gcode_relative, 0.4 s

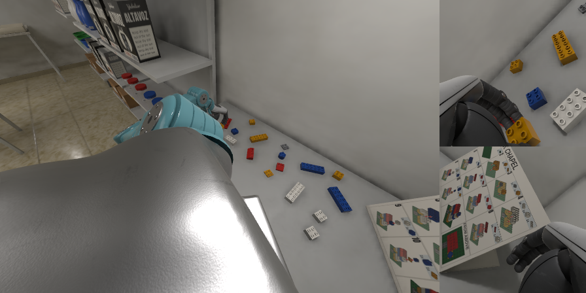R 469 -300 238, 0 0 -100, 96 29 0, 51, tips 15 14 124, 21 80 125, 4 79 125. L 216 657 81, 0 0 -100, -87 -49 0, 26, tips 15 -26 124, 24 -67 125, 6 -67 125. Base. Head 78 49. Camera 91 77 583, 14 65 -75, 98 -21 0

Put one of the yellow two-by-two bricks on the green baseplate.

T1 G91 G1 X0.0 Y0.0 Z0.0 A0.0 B0.0 C0.0 S51.1
T2 G91 G1 X-87.1 Y-5.9 Z-0.3 A0.0 B-0.2 C-9.6 S10.5
